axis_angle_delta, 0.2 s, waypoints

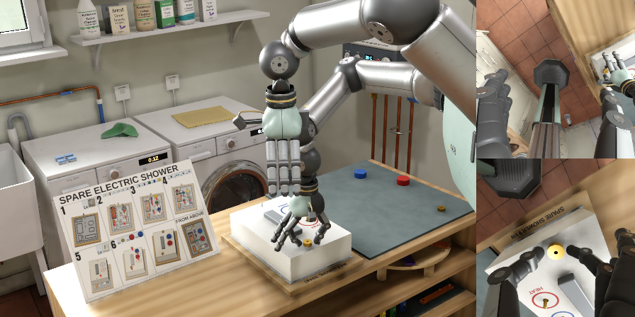R 423 -288 121, 0 0 -100, 99 17 0, 31, tips 0 -26 145, 23 87 141, 0 23 146, -23 88 140. L 483 -29 439, 0 0 -100, 0 -100 0, 126, tips 0 76 145, 23 -74 147, 0 -74 147, -23 -74 147. Base. Camera 494 999 903, 7 -92 -38, -100 -5 -6

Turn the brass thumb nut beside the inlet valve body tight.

right position: 0.0 0.0 0.1; rotation: 0.00 -0.01 1.00 27.8; gripper: 3.2; thumb: 0.0 0.0 0.0; index: 0.0 1.2 -0.9; middle: 0.0 0.0 0.0; ring: 0.0 1.3 -1.0
left position: 0.0 0.0 0.0; rotation: -0.92 0.39 0.04 0.1
base: 0.0 0.0 0.0
